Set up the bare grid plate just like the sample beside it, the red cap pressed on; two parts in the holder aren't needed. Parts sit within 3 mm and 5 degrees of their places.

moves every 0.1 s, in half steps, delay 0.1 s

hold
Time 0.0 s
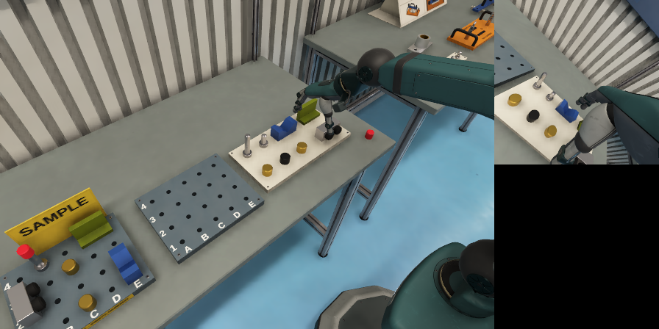C550 R547643410501600501436500577096t515488623i524605624m506606625e623574322

hold
Ri501500500
Ri502500500m501500500
Rm502500500
Rm502500500
hold
Ri501500500
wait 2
B500500503
B501500510
B503500521
R498500499 B504500532
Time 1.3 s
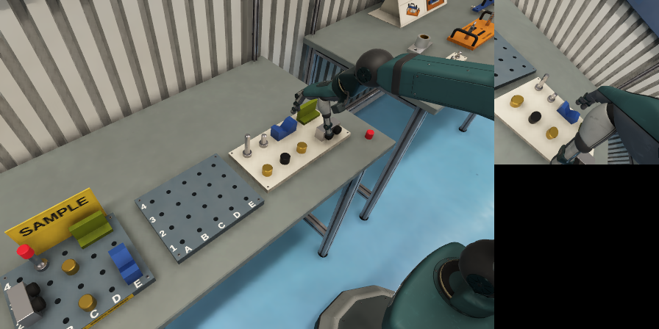C550 R545642408501600501435500576096t515488623i524605624m506606625e623574322

B504500542
B505500551
B507500558
R498500499 B508500565
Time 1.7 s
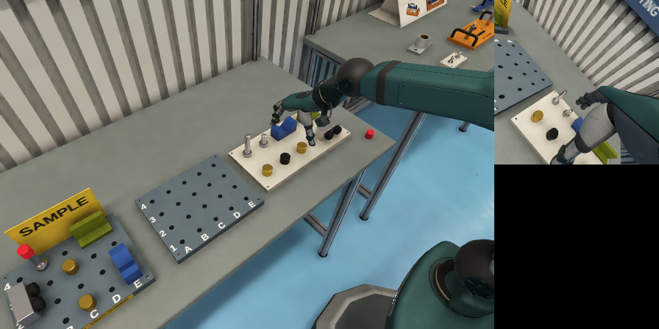C550 R530642396501600501425500566096t515488623i524605624m506606625e619574321

B508501571
B508501575
B508501577
B509501578
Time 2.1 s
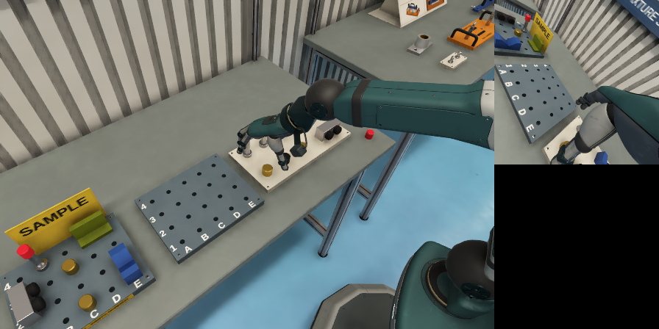C550 R510642372500600501412500548096t515488623i524605624m506606625e613574319

B509501579
B509501578
B508501575
B508501571
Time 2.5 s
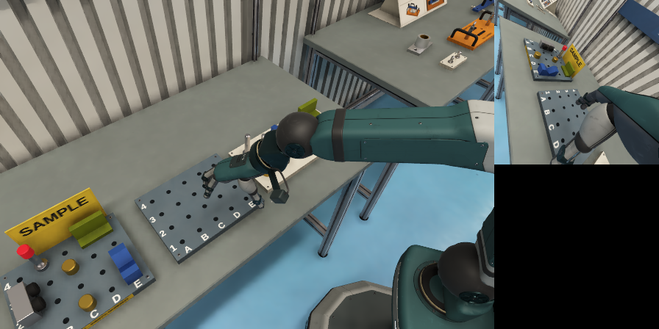C550 R494642342500600501403500526096t515488623i524605624m506606625e607574315

B507501565
B506501559
R500500500 B505501551
B505500542
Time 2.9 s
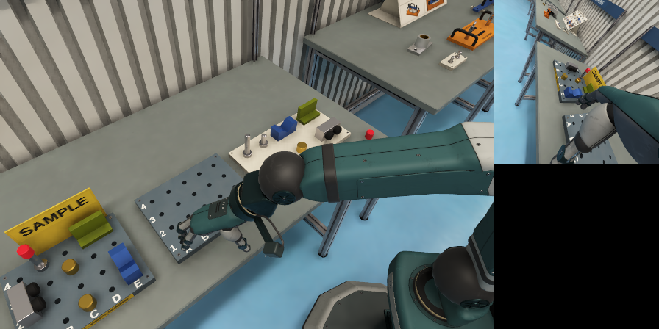C550 R487642316500600501400500507096t515488623i524605624m506606625e603574311

B504500532
R500500500 B502500522
R502500501 B501500512
R501500503
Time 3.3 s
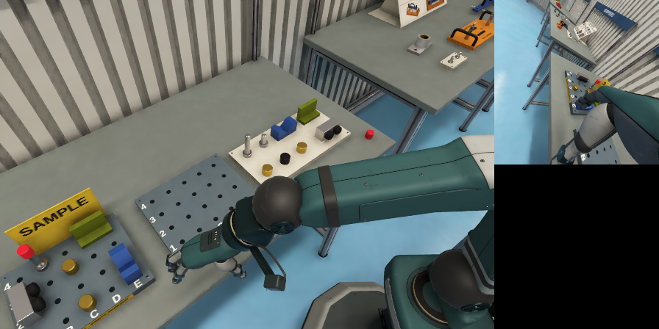C550 R486643304500600501400500498096t515488623i524605624m506606625e602574308

hold
hold
hold
R509502530500506500500t500511501i500485501m500488500
R522502561500514500500
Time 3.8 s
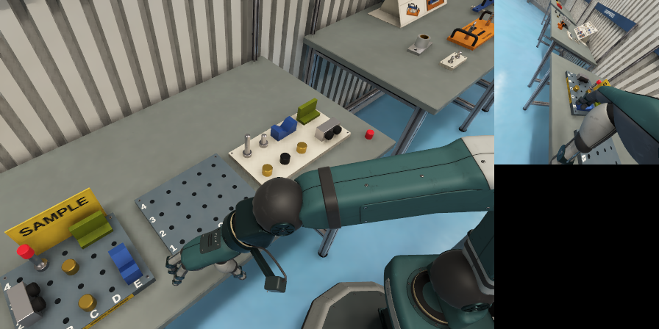C550 R486643304500600501400500498096t515488623i524605624m506606625e601574308

R532502582500520500500t500514501i500487500m500488500
R533506593500522500500t500512500i500490500m500488500
R534506601500524500500t500512500i500488500m500488500
R536506604500526500500t500512500m500488500
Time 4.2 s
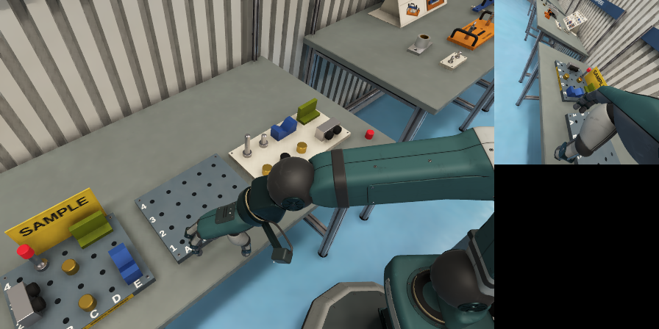C550 R491643319500600501401500512072t515503625i524588625m506592625e607574309

R538506605500526500500t500504500i500496500m500495500
R538510605501526498500t500503500i500498500m500495500
R537510607501526498500t500503500
R537510607500526500500t500506499i500496499m500496499
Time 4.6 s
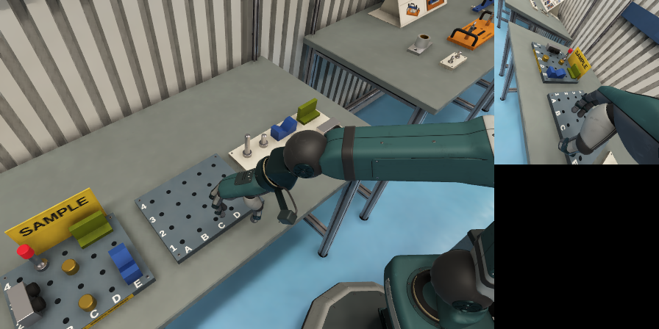C550 R499645340500600500405500531054t515512625i524579626m506581625e610574309

R538510605502526501500t500502500i500499500m500499500
R540512606503526499500t500507499i500496499m500496499
R539514608501526498500t500499500i500501500m500500501
R538516605501524498500m500501500
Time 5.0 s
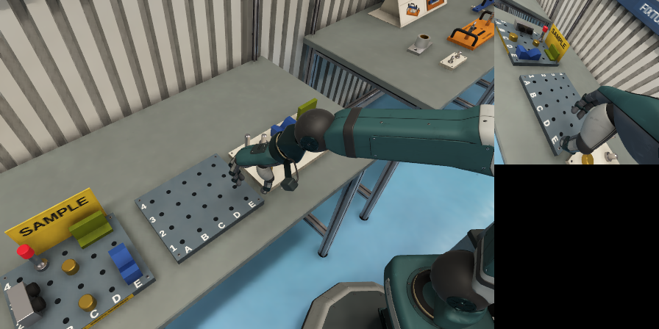C550 R507647361500600500413500549046t515516624i524577625m506578625e609574309

R537516602502524501500
R538520596502522501500
R533522585503518499500
R526524567501514498500
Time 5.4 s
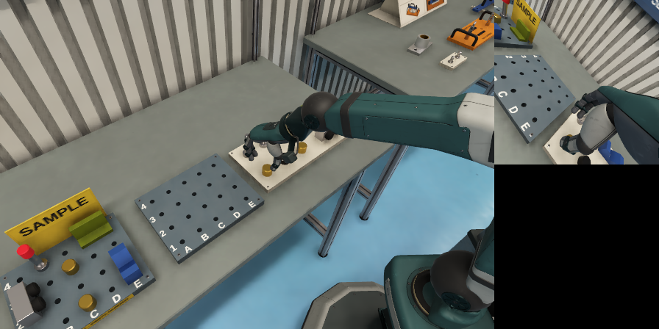C550 R514651382500600499423500563048t515516624i524578625m506579625e605574313

R517524545
R512522524502504501500
R508514511
hold
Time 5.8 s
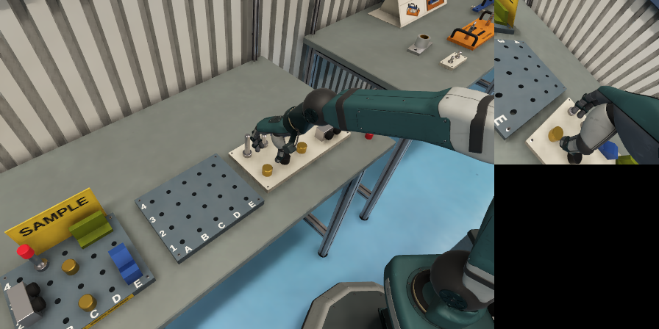C550 R517656392500600500427500569048t515516624i524578625m506579625e602575317

R501500503500500500500
hold
R502502501
R500514500
R499528502
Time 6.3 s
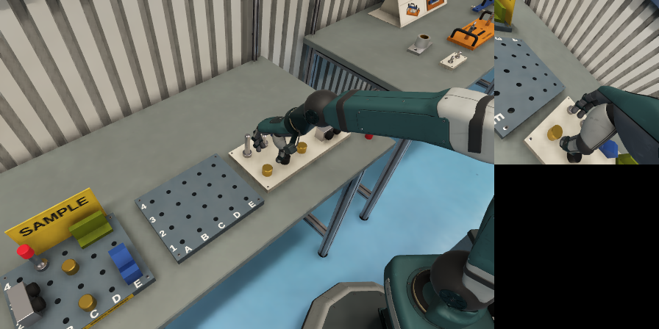C550 R518657392500600500428500569048t515516624i524578625m506579625e602575317

R498538504
R498540504
R499536502
R500528500
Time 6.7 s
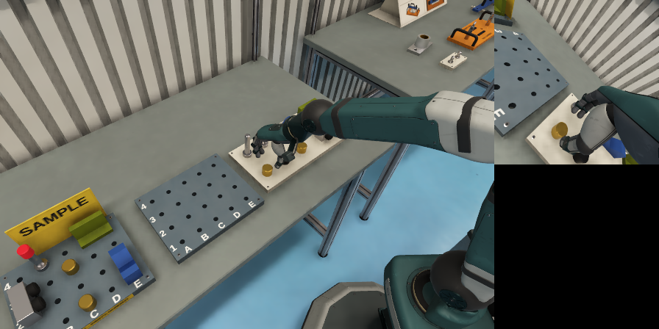C550 R518664393500600500428500569048t515515624i524578625m506579625e599576320

R500514500
hold
hold
R500514500t500505500i500496500m500495500
